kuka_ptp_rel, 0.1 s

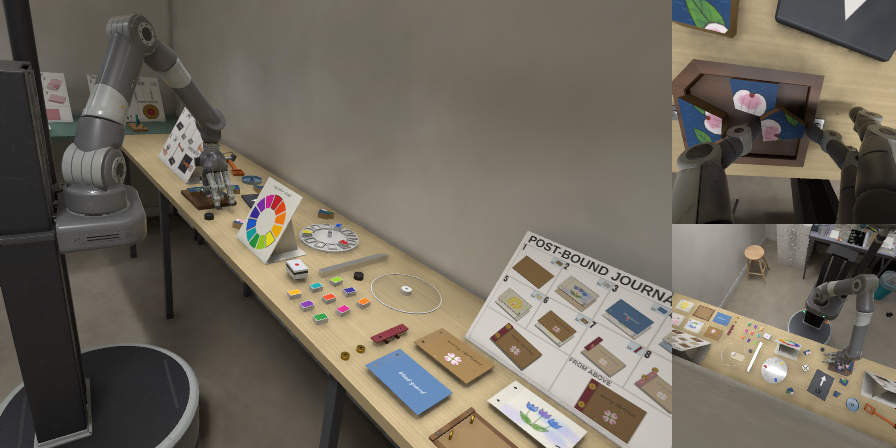R joints -60 31 -22 110 -1 50 97, 445 332 37, 2 -4 -100, 20 -98 4, 62, tips 0 -45 176, 30 94 177, 0 41 178, -30 98 176. Torso joints 657. Base. Camera 49 -1183 625, 49 77 -40, 86 -49 12

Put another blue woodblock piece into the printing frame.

PTP_REL {A1 -0.09, A2 -0.25, A3 -0.09, A4 -0.05, A5 -0.21, A6 0.33, A7 0.00}
GRIP(66.3)
